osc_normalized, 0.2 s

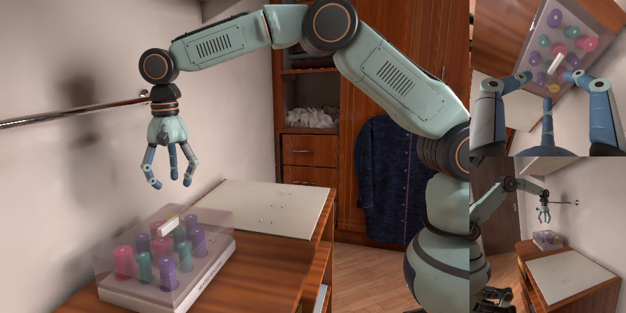R 542 216 246, 1 1 -100, 100 1 1, 55, tips 0 -36 146, 31 18 146, -31 18 146. Base. Camera 104 786 486, 42 -87 -27, -91 -42 -7

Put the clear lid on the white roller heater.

done
